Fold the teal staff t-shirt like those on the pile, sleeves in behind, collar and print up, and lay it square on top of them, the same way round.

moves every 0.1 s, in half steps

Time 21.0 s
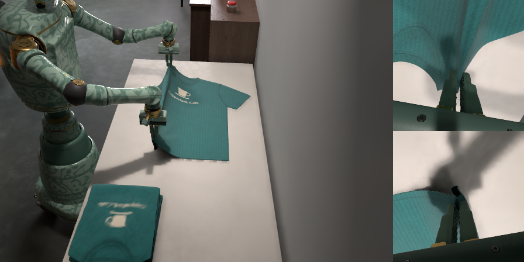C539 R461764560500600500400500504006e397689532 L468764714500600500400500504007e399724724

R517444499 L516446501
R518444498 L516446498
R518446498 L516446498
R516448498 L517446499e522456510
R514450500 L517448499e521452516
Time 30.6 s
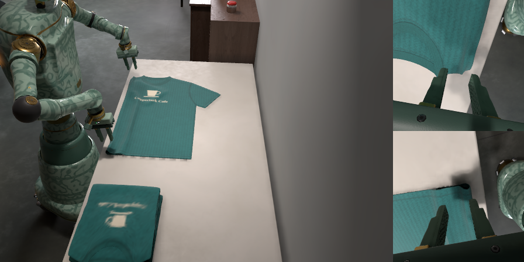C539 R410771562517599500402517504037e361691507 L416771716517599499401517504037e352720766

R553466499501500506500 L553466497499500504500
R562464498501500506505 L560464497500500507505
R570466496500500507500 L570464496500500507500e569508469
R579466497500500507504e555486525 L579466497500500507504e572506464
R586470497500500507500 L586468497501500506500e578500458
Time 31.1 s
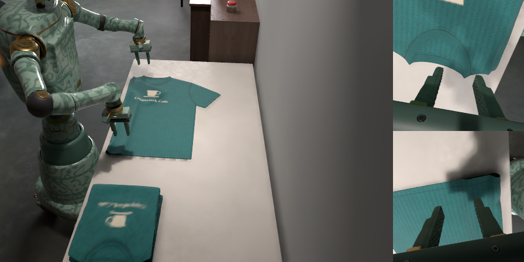C539 R428761561510599500401510503046e372688511 L434762715510599499401510504046e369722759

R590472498498500506505 L592472496501498506505e580496452
R594476495498500506500 L595476494498498506500e580492445
R599478496500500507504 L598480493498500506504e580488438
R599484496501500506500 L600484494501500506500e580484431
R596488497499500504503 L600488494502500504503
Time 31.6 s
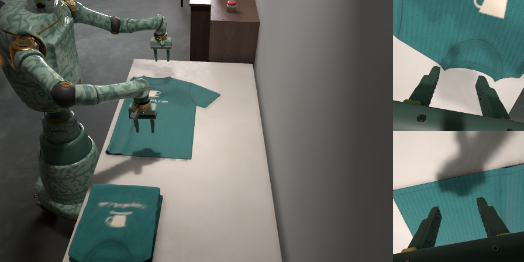C539 R454756561503600501400503504058e389686523 L461756714503600499400503504058e392719743

R592492496498500503500 L594490495501500503500
R585494494498502503503 L587494495501500503500
R575496495499500502500 L576498498
R563498496499500502500 L564498497500498500500
R535498497 L537500498
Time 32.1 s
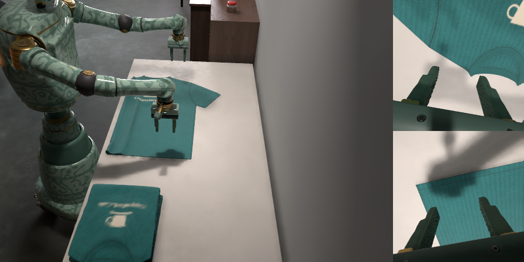C539 R475755560499600501400499504061e405686543 L482755713499600498400499503058e409707723

R511500498 L512500501501500498503
hold
hold
L499502502501500498500
hold
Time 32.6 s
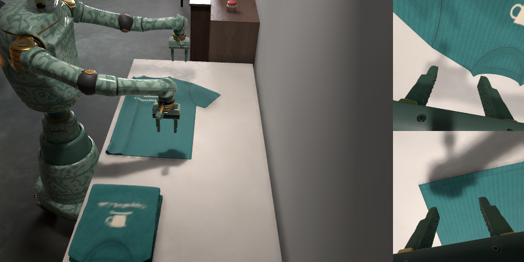C539 R475755560500600500400500504061e406687545 L482755713500600499400500504061e410705722

hold
L500498500
hold
hold
hold
R500510500e503506499 L498510499e501514498
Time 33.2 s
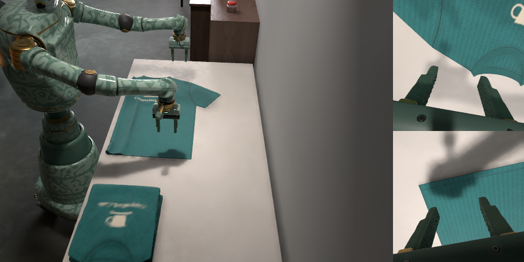C539 R475755560500600500400500504061e406687545 L482755713500600499400500504061e410705722

R500526500e505520496 L498526499e501536498
R500542500e506532492 L500544500e503552499
R500550500e506538492 L502550501e504556501
R499544502e507536490 L499544502e505554503
R497536501500500500500e505532489 L497536501500500500500e504550505
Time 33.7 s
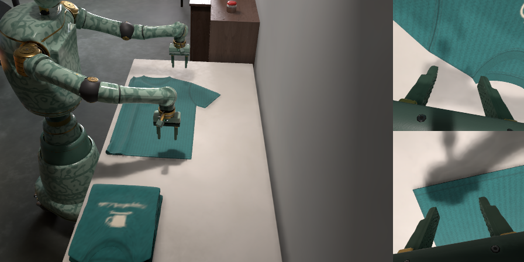C539 R475766560499600500400499504061e407695543 L482766713500600499400500504061e411718722

R498532499e505532489 L498534499e504546508
R498534499e505532489 L500534500e504546508
R500534500e506532487 L499534502e504548508
R500532500e504530486 L499532502e505548511
R497528501e506530484 L497528501e504546515
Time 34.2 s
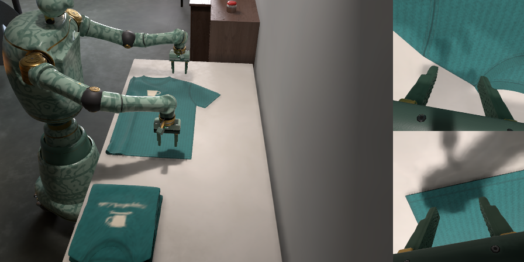C539 R475776560499600500400499504061e408703540 L482776713500600499400500503061e411731724

R497516501e504522483 L498516499e506538516
Le504518512
hold
R497496501 L497496501
hold
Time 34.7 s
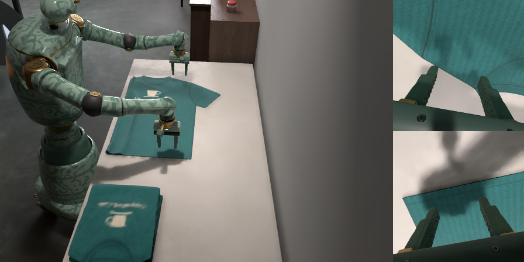C539 R475777560500600500400500504061e408706537 L482777713500600499400500504061e412735727

hold
R500514500 L500514500
R499526502 L498528499
R499538502 L496538499501500498500
R501540503 L496542499
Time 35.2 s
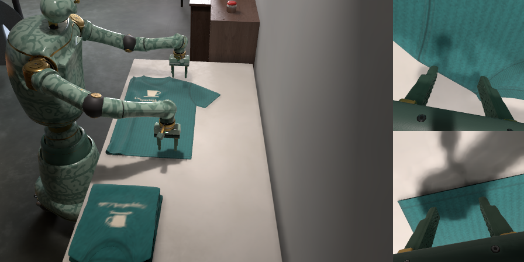C539 R475781560499600500400499504061e409709538 L482782713500600499400500504061e411737726

R499538502 L497540501
R500530500501500498500 L497532501
R497518501 L497516501
L500504500
L500500500
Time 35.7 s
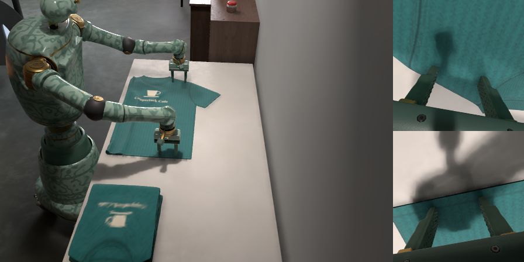C539 R475789560500600500400500504061e409713539 L482790713500600500400500504061e410740725

R500500500
hold
hold
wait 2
L499498502502500501500
R499496502
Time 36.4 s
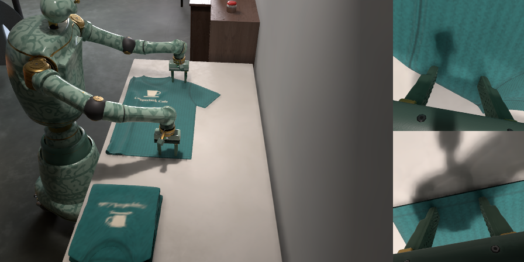C539 R475789560500600500400500504061e409713540 L482790713500600500400500503061e410740725

hold
R498498499
R498500499
hold
L498500499
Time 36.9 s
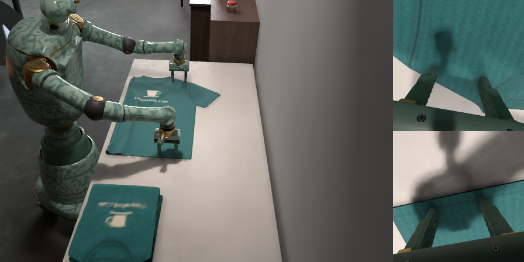C539 R475789560500600500400500504061e409712540 L482790713500600500400500504061e410740725

R499502502 L498504499
R499506502 L498506499
R498506499 L500506500
R498504499 L499506502500500500497
R500506500 L497506501500500500496
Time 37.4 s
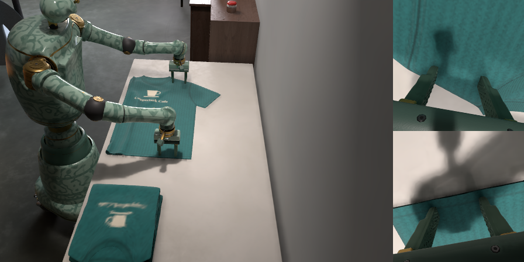C539 R475790560500600500400500504061e409713540 L482791713500600500400500503061e410740725

R497506501500500500490 L497506501500500500490
R494504501 L494506501
R493504500500498500490 L490506501
R491506499499500502495 L490506501500500500495
R488506499499500502490 L490506501500500500490
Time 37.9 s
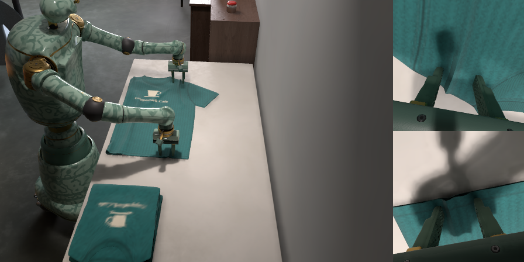C539 R474790561500600500400500504040e409713539 L480791713501600500400501503041e409741726

R490504501 L490506501
R491504499500500500492 L490506501500500500490
R491506499 L490506501499500502490
R491506499500500500494 L489506502501500503495
R488506499 L489506502502500501500
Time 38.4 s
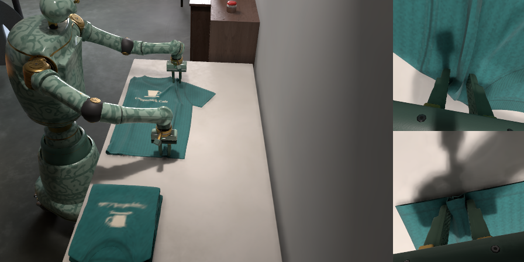C539 R472790561501600500400501503026e407713537 L478791713500600500400500503026e408742728

R488506499501500503493 L492506502500500500493
R488504499 L490506501
R491506499499500502493 L490506501502500501493
R489506498 L490506501
R488506499500500500495 L490506501500500500496
